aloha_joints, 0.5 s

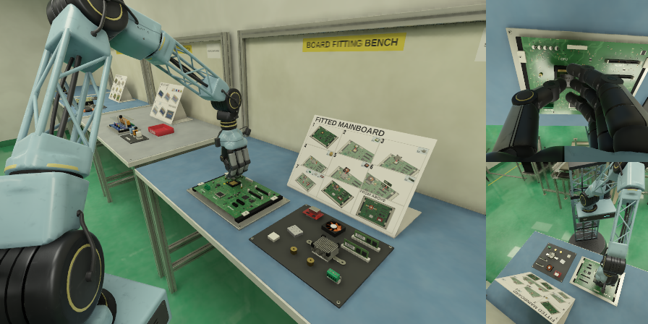R joints -23 39 -36 97 25 52 100, 753 -37 76, 1 -3 -100, -53 -85 2, 5, tips 0 -13 175, 30 8 177, 0 15 179, -30 8 177. Torso joints 446. Base. Camera -105 -378 527, 86 30 -41, 31 -95 -5
[-0.403, 0.675, -0.627, 1.692, 0.441, 0.912, 1.740, 0.03, 0.000, -0.013, 0.175, 0.030, 0.008, 0.177, 0.000, 0.015, 0.179, -0.030, 0.008, 0.177, 0.446, 0.000, 0.000, 0.000]

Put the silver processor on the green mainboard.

[-0.376, 0.704, -0.592, 1.661, 0.428, 0.929, 1.767, 0.00, 0.000, -0.008, 0.174, 0.030, 0.008, 0.177, 0.000, 0.009, 0.177, -0.030, 0.008, 0.177, 0.447, 0.000, 0.000, 0.000]
